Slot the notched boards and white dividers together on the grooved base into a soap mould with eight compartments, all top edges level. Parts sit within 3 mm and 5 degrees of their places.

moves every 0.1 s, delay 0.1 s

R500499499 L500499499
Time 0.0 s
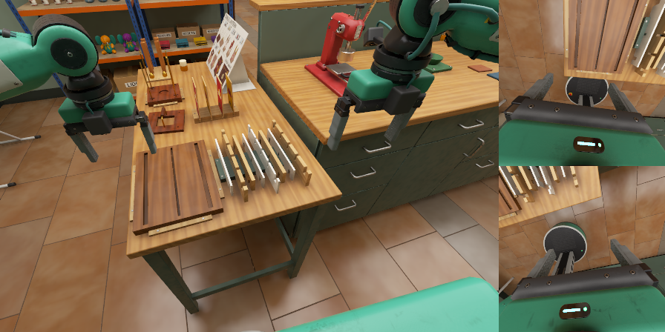C547 R555569329500600500597500524110e642529299 L435585334500600500597500523110e364542275

B502500495
B506500481
B511500463
B515499448
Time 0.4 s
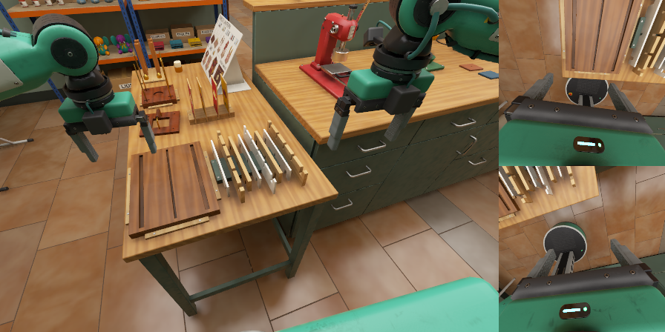C547 R555569329500600500597500524110e641529301 L435585334501600500597500523110e364542273

L501500500 B518499439
B519499436
B518499440
B515499449
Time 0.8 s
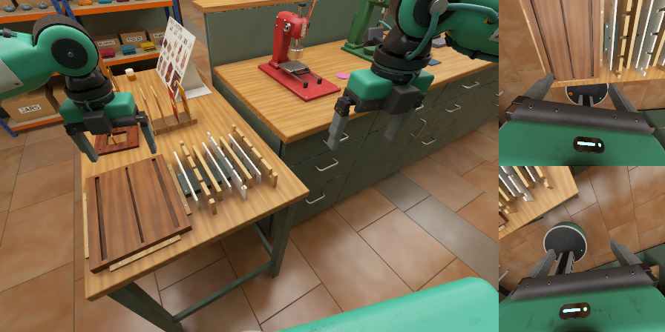C547 R555569329500600500597500524110e640529301 L435585334500600499597500523110e363542271

B510499464
B504500483
hold
hold
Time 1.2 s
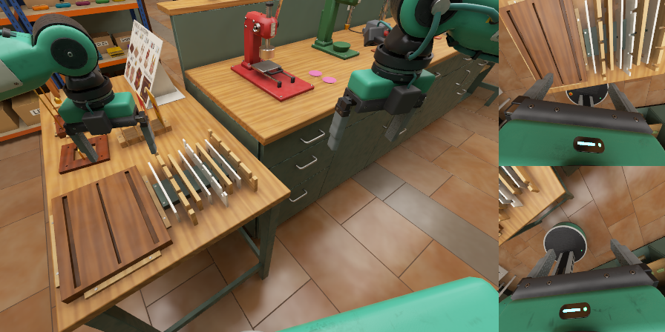C547 R555569328500600500597500524110e642529298 L435585334500600499597500523110e364542275

hold
hold
R500500500
hold
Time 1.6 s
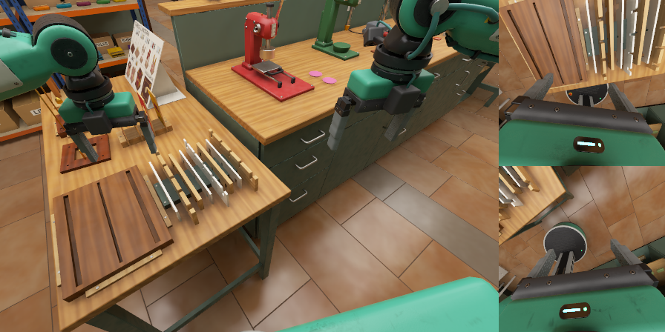C547 R555569329500600500597500524110e642529299 L435585334500600499597500523110e364542275

hold
L501508506500497500460
L503518515500494500460
L505530525500490500460
